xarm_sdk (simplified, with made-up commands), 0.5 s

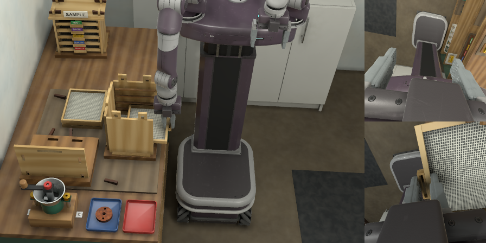R 375 -240 100, 0 6 -100, -1 -100 -6, 19. L 274 87 413, 0 0 -100, 0 -100 0, 94. Base. Camera 1657 -195 1457, -69 0 -72, -3 100 3
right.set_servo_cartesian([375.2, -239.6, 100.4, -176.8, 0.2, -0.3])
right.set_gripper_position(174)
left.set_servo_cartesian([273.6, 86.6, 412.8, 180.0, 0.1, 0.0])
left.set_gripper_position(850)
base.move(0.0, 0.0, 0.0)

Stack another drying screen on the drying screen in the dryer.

right.set_servo_cartesian([374.5, -289.6, 95.4, -177.3, 0.3, -0.4])
right.set_gripper_position(0)
base.move(0.1, 0.0, 0.0)
